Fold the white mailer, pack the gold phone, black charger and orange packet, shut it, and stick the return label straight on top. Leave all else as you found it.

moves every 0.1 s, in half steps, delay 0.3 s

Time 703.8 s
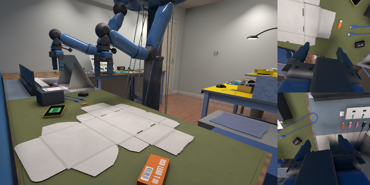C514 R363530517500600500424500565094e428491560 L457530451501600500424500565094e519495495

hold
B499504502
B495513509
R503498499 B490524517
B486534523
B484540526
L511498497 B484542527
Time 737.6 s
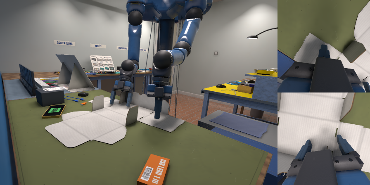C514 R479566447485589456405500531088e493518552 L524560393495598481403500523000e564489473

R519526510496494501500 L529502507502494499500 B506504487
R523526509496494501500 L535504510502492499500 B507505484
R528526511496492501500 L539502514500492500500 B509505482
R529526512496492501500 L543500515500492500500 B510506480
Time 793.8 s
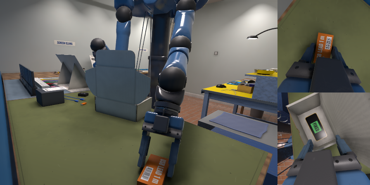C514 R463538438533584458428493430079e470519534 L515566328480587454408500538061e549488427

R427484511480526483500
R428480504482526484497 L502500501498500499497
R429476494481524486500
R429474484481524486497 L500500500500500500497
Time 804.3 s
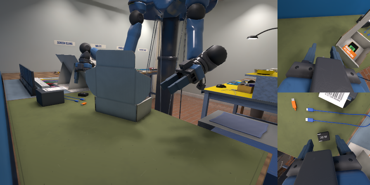C514 R412552495495597475402500520077e478517552 L528527383419553475471500596050e586511476

hold
hold
R501528499500502500496
R503554497
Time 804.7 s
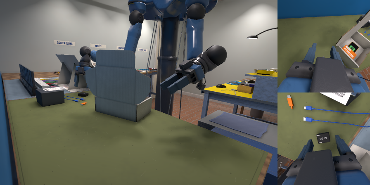C514 R412553495495597475402500520077e479517553 L528527383419553475471500596050e586511476

R504554498
R500538500
R499528501
R500522503
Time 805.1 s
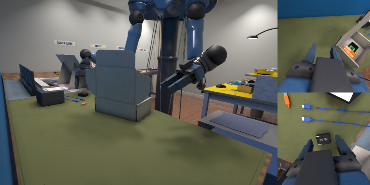C514 R412561495495597475402500521073e480518554 L528527383419553475471500596050e586511476

R501514501
hold
hold
R500498500500500500460
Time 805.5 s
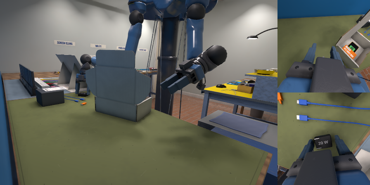C514 R412567495495597475402500521073e481518554 L528527383419553475471500596050e586511476

R500498500500500500460
R500500500500500500460
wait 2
R500498500500500500460
R500498500500500500490
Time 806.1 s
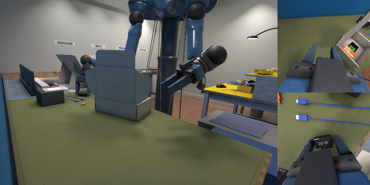C514 R412567495495597475402500521068e481518554 L528527383419553475471500596050e586511476

R500498500500500500490
R501500501500500500490
hold
hold
hold
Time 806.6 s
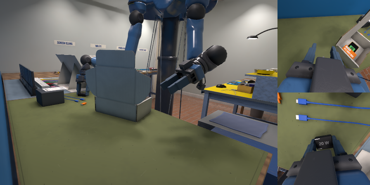C514 R412567495495597475402500521055e481518554 L528527383419553475471500596050e586511476

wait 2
R500452500
R504408496500498500500
R519406482500490500500
R535430470500480500500
R550456456500472500500
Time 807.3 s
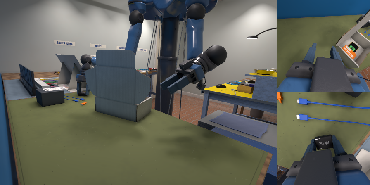C514 R413557494495597475402500520055e480518553 L528527383419553475471500596050e586511476

R559474445499466499500
R564484442499462499500
R564486442500462500500
R567488442500462500500
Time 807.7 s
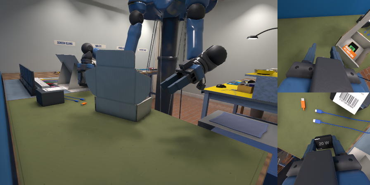C514 R421547487499597475400500504055e479517550 L528527383419553475471500596050e586511476

R567488442499462499500
R564488442499462499500
R564488442500462500500
R566488444500462500500
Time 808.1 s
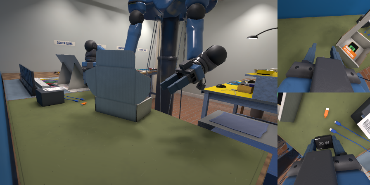C514 R435544474506597475403500475055e480516545 L528527383419553475471500596050e586511476

R566488444499462499500
R566494444499462499500
R564498442500464500500
R563500441500464500500
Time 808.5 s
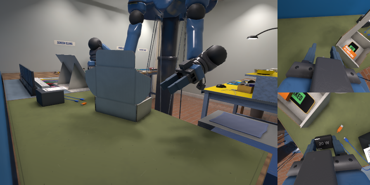C514 R450542461513597478414500448055e480514537 L528527383419553475471500596050e586511476

R564504442500462500500
R562510445499462499500
R554520449499464499500
R540544458500474500500
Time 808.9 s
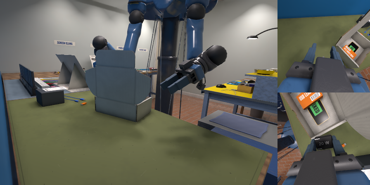C514 R464542448519597483432500426055e482511527 L528527383419553475471500596050e586511476

R528568469499486501500
R512572484497494500500
R500562494
R497546500
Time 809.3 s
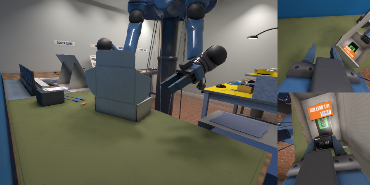C514 R475549438523597488451501413055e484507520 L528528383419553475471500596050e586511476

R497534500500500500514
R499518499
hold
hold
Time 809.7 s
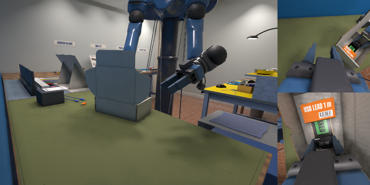C514 R476562436523597488453500412055e484508520 L528527383419553475471500596050e586511476

hold
hold
hold
hold
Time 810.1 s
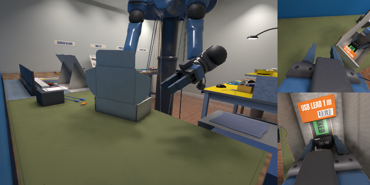C514 R476563436523597488453500412069e484507520 L528528383419553475471500596050e586511476

R502456504 L467500489501500499500
R503412508500502500500 L434500479504500498500
R495400514499504499500 L429498480
R487410521496506496500 L448500486
R475434528490514491500 L473500495
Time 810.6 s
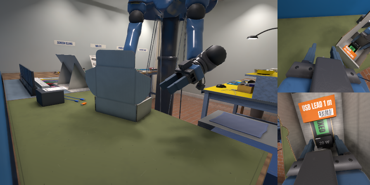C514 R476557437523597487453500412069e484508521 L523528381419554476471499596050e583509472

R465458536484520485500 L493498499
R459470541482524481500
R454472540482526481481
R451476531482526484500
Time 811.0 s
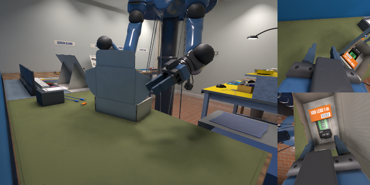C514 R471539443527594477444496417069e482510527 L514528379419554477471498596050e580507469

R447480520482524484500
R442484502481524483500
R437486487479526484500
R435488477481526483500
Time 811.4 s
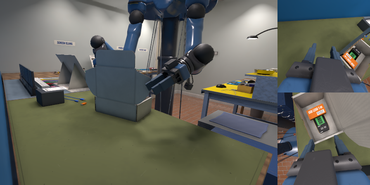C514 R461535449532586461430494429061e479514537 L514528379419554476471498596050e580507470

R435486471482526484500
R433486467481526486500
R433488467479526484500
R434488469481526483500
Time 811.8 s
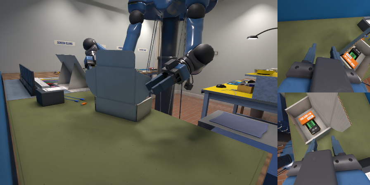C514 R448532446533575443417495445050e475513538 L514528379419554476471498596050e581507470

R437486466482524484500
R453490453484520488500
R475492441488516492500
R498496439494508495500
